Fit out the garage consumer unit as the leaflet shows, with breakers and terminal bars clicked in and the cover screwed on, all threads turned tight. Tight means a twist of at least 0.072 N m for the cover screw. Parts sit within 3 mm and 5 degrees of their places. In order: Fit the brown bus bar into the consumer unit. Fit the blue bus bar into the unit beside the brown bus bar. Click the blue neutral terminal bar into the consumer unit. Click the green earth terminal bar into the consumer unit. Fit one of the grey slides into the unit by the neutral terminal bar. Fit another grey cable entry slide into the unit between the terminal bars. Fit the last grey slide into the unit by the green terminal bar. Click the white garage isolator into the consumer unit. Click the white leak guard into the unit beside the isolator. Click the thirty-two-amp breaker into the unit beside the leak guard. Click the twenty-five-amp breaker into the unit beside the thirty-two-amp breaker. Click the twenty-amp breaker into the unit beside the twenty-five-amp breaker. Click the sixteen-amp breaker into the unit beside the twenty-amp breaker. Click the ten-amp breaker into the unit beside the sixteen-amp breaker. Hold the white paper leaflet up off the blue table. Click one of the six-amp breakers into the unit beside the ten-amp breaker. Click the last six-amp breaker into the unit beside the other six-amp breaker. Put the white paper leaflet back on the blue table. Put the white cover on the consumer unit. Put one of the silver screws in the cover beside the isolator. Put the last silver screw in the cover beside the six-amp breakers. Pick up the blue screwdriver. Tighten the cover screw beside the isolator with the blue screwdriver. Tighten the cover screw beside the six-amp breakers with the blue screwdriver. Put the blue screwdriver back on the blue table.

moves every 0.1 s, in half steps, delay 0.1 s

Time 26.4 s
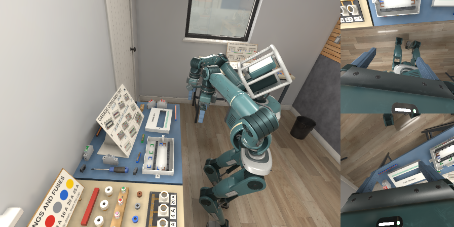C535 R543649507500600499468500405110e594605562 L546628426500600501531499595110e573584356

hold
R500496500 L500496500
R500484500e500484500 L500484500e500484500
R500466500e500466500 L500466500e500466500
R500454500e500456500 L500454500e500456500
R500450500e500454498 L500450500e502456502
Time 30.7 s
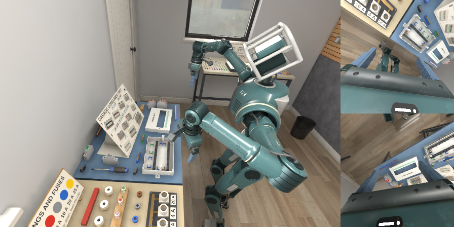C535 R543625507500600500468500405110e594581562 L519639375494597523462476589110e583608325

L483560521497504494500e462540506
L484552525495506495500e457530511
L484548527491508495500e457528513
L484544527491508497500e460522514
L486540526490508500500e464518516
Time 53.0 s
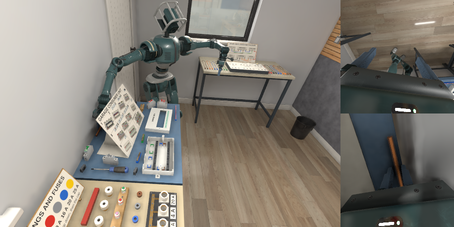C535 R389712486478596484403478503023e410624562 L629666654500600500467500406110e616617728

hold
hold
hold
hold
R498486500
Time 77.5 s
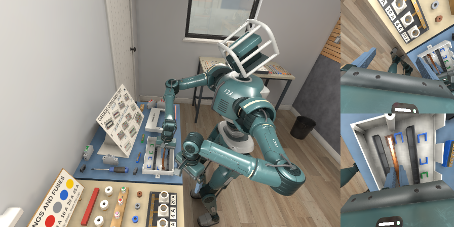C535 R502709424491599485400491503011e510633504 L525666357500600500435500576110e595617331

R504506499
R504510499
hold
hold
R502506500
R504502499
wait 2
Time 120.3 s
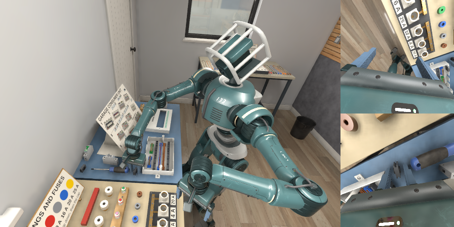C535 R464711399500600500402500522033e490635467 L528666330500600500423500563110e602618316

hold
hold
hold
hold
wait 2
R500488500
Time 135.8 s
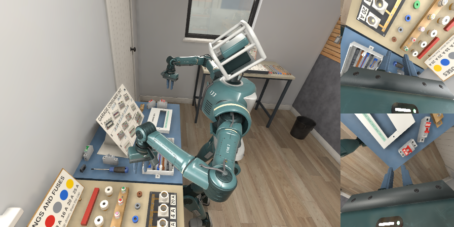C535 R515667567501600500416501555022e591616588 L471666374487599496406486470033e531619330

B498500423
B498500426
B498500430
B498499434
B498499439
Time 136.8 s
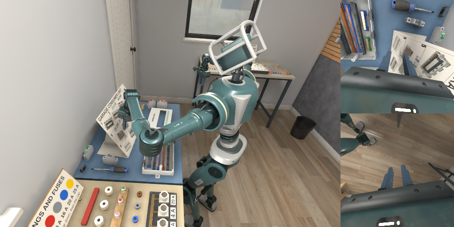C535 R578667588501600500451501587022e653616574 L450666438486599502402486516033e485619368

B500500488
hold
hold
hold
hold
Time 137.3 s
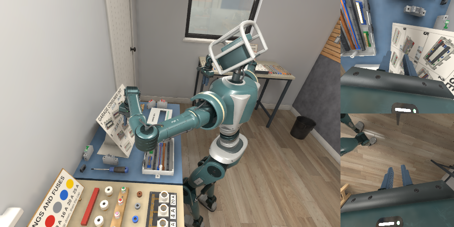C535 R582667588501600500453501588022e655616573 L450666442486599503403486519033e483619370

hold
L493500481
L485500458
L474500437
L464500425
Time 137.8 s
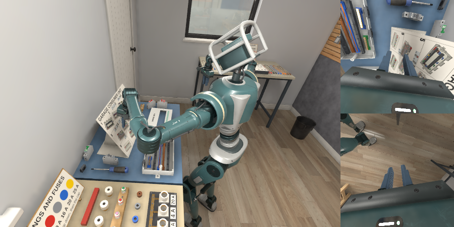C535 R582667588501600500453501588022e655616573 L446666431486599503403486519033e488619365

L453500418
L443500416
L431500422
L422502429
L414506440
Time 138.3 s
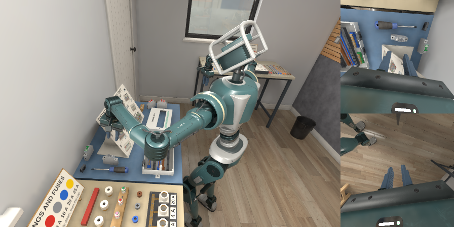C535 R582667588501600500453501588022e655616573 L428666409487599503403486519033e493618360

L407508449
L403518460498498500500
L403528472
L406544482
L418558490e450512570
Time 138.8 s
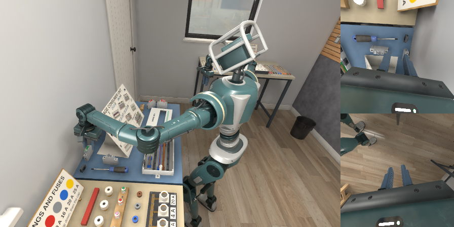C535 R582667588501600500453501588022e655616573 L402674400487599503403487518033e482621373

L439566495e463512562
L460564500
L480554503
L492536503
L498520502
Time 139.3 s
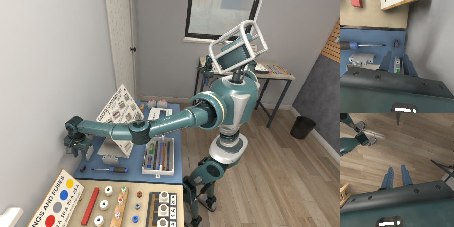C535 R582667588501600500453501588022e655616573 L395688399486599502403486518033e475625384

hold
hold
hold
L494518501
L490536502502500500500
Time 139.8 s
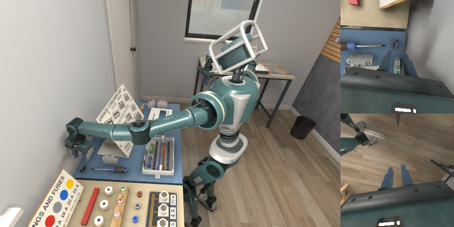C535 R582667588501600500453501588022e655616573 L394690399486599502403486518033e475626385

L492546503
L496544503
L498532502
L498520500
L500510500
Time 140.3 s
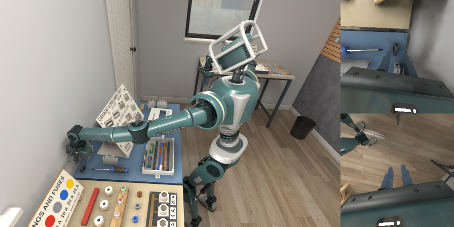C535 R582667588501600500453501588022e655616573 L393700400486599503403486518033e474630390

L500504500
hold
hold
L500516500
L500532500
L500538500
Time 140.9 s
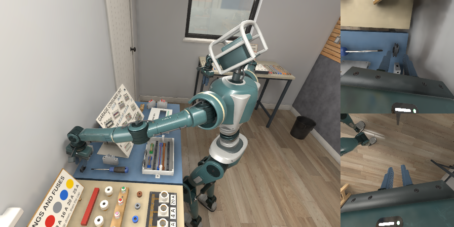C535 R582667588501600500453501588022e655616573 L393703400486599503403486518033e473632392

L500534500
L500524500
L500514500
hold
hold
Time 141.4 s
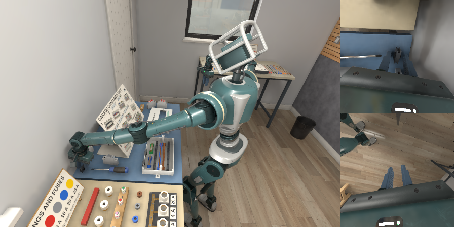C535 R582667588501600500453501588022e655616573 L393709400486599503403486518033e473635394

L500500500500500500467
hold
hold
hold
hold
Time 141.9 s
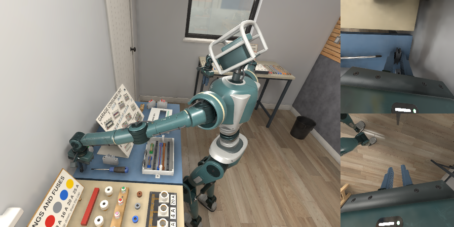C535 R582667588501600500453501588022e655616573 L393709400486599503403486518016e473635394

hold
hold
hold
L500484500
L500466500
L502446500
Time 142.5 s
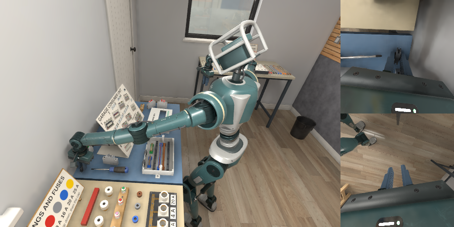C535 R582667588501600500453501588022e655616573 L393707400486599503403486518016e473633392

L505428503
L507406503
L511392506
L520390511
L529394516500498498500
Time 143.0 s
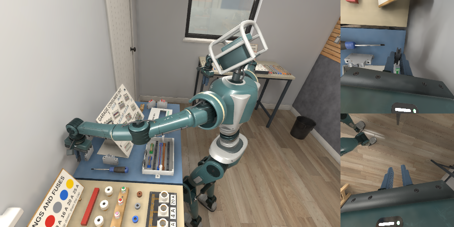C535 R582667588501600500453501588022e655616573 L395683401486599503403486518016e476623382

L540400520500496498500
L549406529499496496500
L564422537499496496500
L578434547499496496500
L587458551499494494500
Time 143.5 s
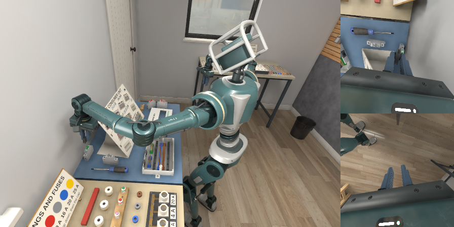C535 R582667588501600500453501588022e655616573 L409658409488599502402488515016e482617373

L594476556499494492500
L598490558501494494500
L600500559501494494500
L600504559501494492500
L600506559501494492500
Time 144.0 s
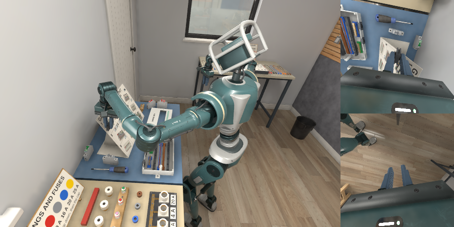C535 R582667588501600500453501588022e655616573 L438652426493600501401492509016e485617368

L600510558501494494500
L598520558501494494500
L592538557501496492500
Re500500498 L585556552501496492500e488500514
L571574544501496494500
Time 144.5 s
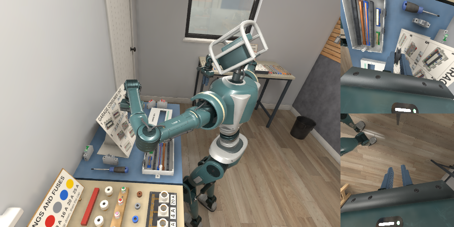C535 R582667588501600500453501588022e655616573 L463660442497600500400497504016e484618370

L560588537501496496500
L545600528
L529602518502498498500
L518592509
L511580504
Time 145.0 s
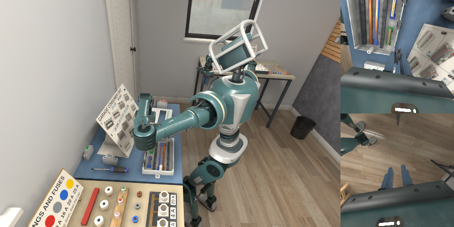C535 R582667588501600500453501588022e655616573 L473684448500600500400500501016e481623374

L505558503
L500538502e495502507
L500518500
L500504500
hold
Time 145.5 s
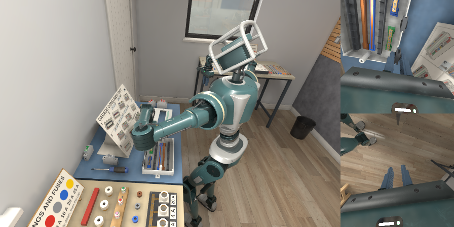C535 R582667588501600500453501588022e655616573 L474696449500600501400500501016e480624376

hold
L500510500499500492500
L500520500500500486500
L498520500
L500516500500500498500
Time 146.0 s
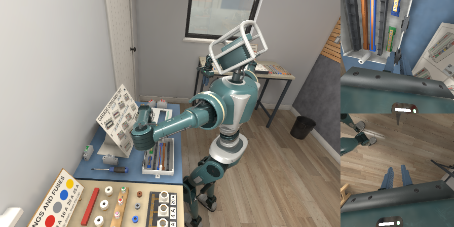C535 R582667588501600500453501588022e655616573 L474699449506600501400506501016e480625376

L502514500
L500512500
L498508500
hold
hold
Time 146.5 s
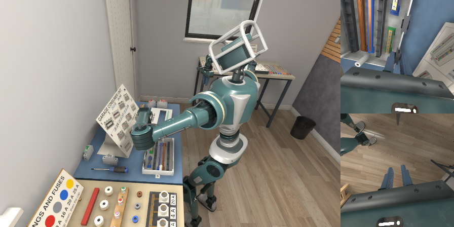C535 R582667588501600500453501588022e655616573 L474702449506600500400506501016e479626377

hold
L500512500
L500524500
L502526500
L500520500
L500512500
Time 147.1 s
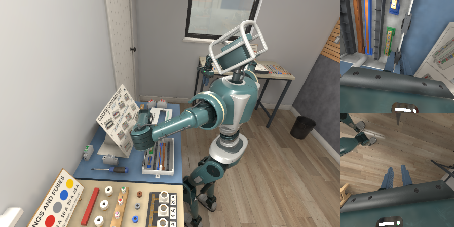C535 R582667588501600500453501588022e655616573 L474706449506600500400506501016e479627378

hold
hold
R483490496500512500540 L500502500500500498510
R464480489500524500540 L500500500500500498506
R441480485500538500540 L500488500
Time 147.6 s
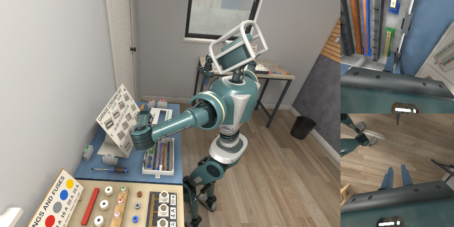C535 R580666588501600500459501591022e652615574 L474707449506600500400506501022e479628378

R426488481500552500540 L500470500
R413492477500560500540e423484524 L498450500
R405494474500566502535e410478520 L498432498
R403496472500568502500 L496414499
R403498474500568502500 L496402499498500502500
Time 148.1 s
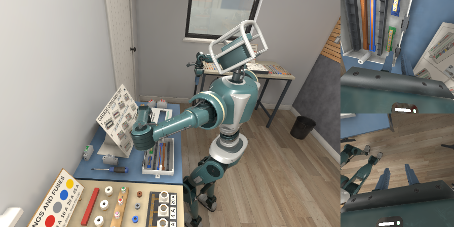C535 R555663581501600499518500598055e630611580 L474692449507600500400507501022e480624375

R403500474500568500500 L490396498
R403502474500568500500 L483398496
R401500473502568502500 L465404493500500502500
R403500474502566502500 L448422492499500504500
R405506474500566500500 L438456489499500506500
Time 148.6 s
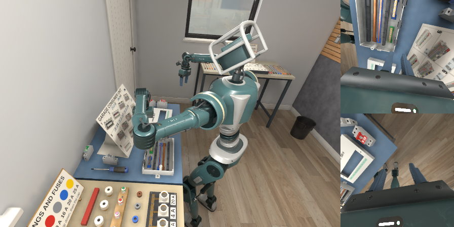C535 R530663574500600500569500573063e603609578 L468667447504600500400504501022e481619374

R405514474500568500500 L434490490499500508500
R407524476500566502500 L448512492
R409536475500562502500 L471520494500500502500e498498500
R418558478500556500500 L488512498e500496498
R429578483502550500500 Le502498498
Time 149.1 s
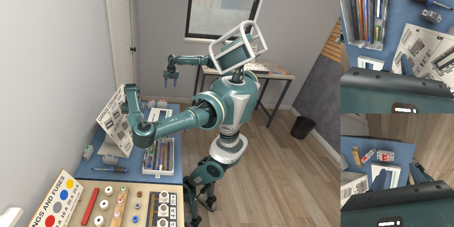C535 R504670567501600500598499519063e577613567 L455666445500600500400500501022e480619375

R452586489502536502500
R473578496500520502500 L500500500
R488562500
R496544501500502502500
R500520500
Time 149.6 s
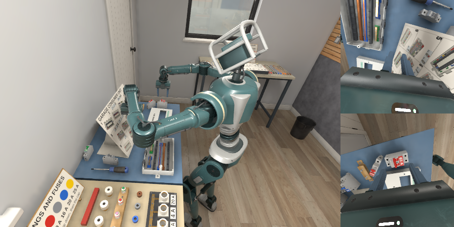C535 R495691564500600500600500496063e569623560 L455666445500600500400500501022e480619375

hold
R500500500
hold
R500504500
R500520502
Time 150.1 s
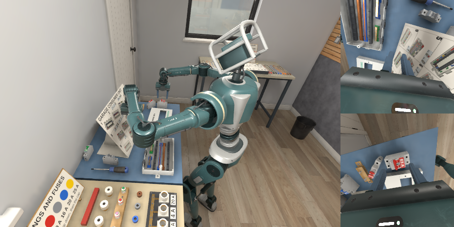C535 R495691564500600500600500496063e569623560 L455666445500600500400500501022e480619375

R500536502
R500544500500502498500
R500542500
R500530500
R500516502
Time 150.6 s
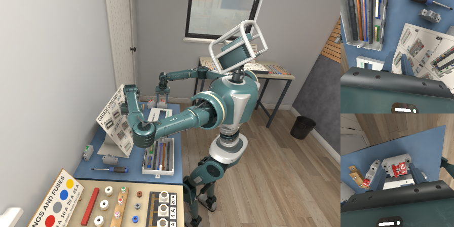C535 R495702565501600500600499495063e567629558 L455666445500600500400500501022e480619375

hold
R500502500
R500500500500500500460
R500500500500500500460
R500500500500500500460
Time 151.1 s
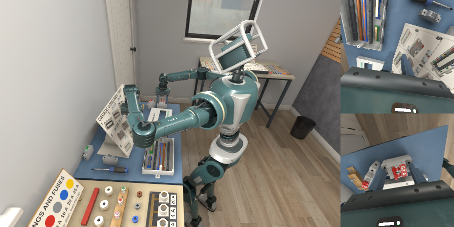C535 R495702565501600500600499495054e567629558 L455666445500600500400500501022e480619375

R500500500500500500460
R500500500500500500460
R500500500500500500490
R500500500500500500490
R500500500500500500490
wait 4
R500486500
R500468500500498500500
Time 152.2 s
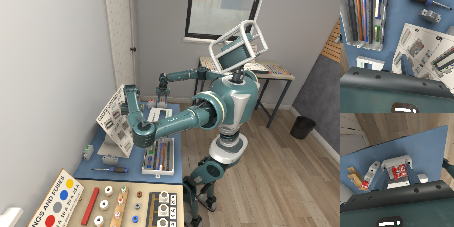C535 R495701565501600500600499495044e567629558 L455666445500600500400500501022e480619375

R497444496500492500500
R497428490500482500500
R493422479500462500500
R491430469500442500500
R488448463500432500500
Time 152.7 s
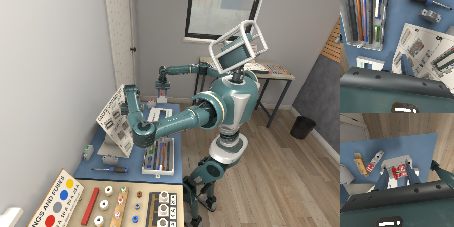C535 R494684561501600500597499523044e568620560 L455666445500600500400500501022e480619375

R488466461500426500500
R488484459500426500500
R486492462500426500500
R486496462500426500500
R488498461498426500500
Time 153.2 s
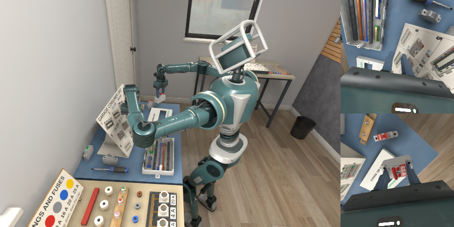C535 R490679549501600501553499585044e564618556 L455666445500600500400500501022e480619375

R488502461498426500500
R488504461500426500500
R489506467500434500500
R491508471500446500500
R495510479500460500500
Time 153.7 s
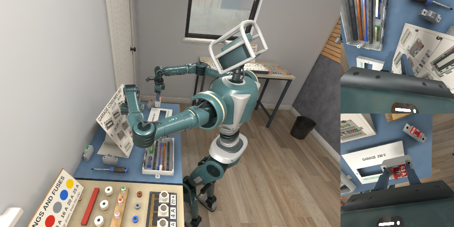C535 R487680540501600501498499600044e561619552 L455666445500600500400500501022e480619375

R496510486498476500500
R497508494498488500500
hold
hold
hold
B500500502
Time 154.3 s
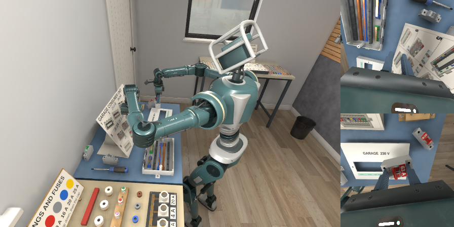C535 R486682538501600500486500599044e560620551 L455666445500600500400500501022e480619375

B500498507
B500496514
B500494521
B500492529
B501489536
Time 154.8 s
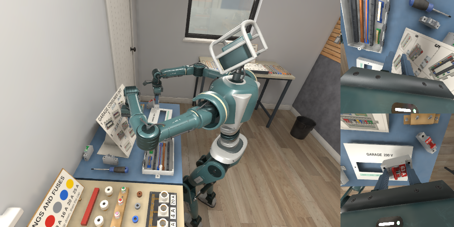C535 R483682533501600500480500598044e555620550 L457666438500600500400500495022e487619370

B501487542
B501486549
B501485555
B501483560
B501482564
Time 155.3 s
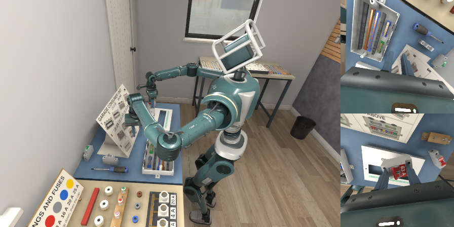C535 R473682517501600500461500592044e541620548 L467666418500600500403500475022e510619357

B501481568
B501479573
B502478577
B502478578
B502477581
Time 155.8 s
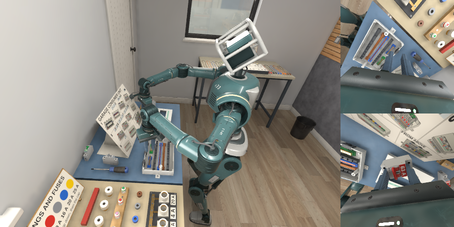C535 R466682487501600500435500576044e523620539 L491666392500600500415500447022e546619347

R500498500 B502477581
B502477582
B502477582
B502477581
B501477580
